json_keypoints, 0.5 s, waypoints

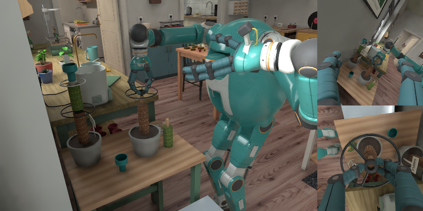R 512 17 315, 2 0 -100, 99 10 2, 23, tips 0 -20 145, 12 19 146, -12 21 146. L 456 421 533, 52 -85 -7, -75 -50 44, 126, tips 0 75 145, 12 -74 147, -12 -74 147. Base. Camera 764 943 665, -30 -86 -41, -94 35 -4
{"right": {"points": [509.4, 16.9, 434.7, 490.7, 14.5, 314.2, 533.7, 18.9, 315.2], "thumb": [0.0, -20.4, 144.9], "index": [11.5, 18.6, 146.1], "middle": [-11.5, 21.1, 146.3]}, "left": {"points": [393.6, 522.5, 541.9, 401.7, 384.3, 565.3, 511.1, 457.0, 501.4], "thumb": [0.0, 75.2, 145.4], "index": [11.5, -74.1, 146.5], "middle": [-11.5, -74.1, 146.5]}, "base": [0.0, 0.0, 0.000]}

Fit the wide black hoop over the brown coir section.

{"right": {"points": [510.3, 18.3, 424.3, 499.7, 15.9, 304.0, 527.6, 18.3, 304.8], "thumb": [0.0, -8.9, 140.8], "index": [11.5, 10.6, 144.1], "middle": [-11.5, 11.1, 143.3]}, "left": {"points": [393.6, 522.5, 541.9, 401.7, 384.2, 565.3, 511.1, 456.9, 501.5]}, "base": [0.0, -0.2, 0.000]}
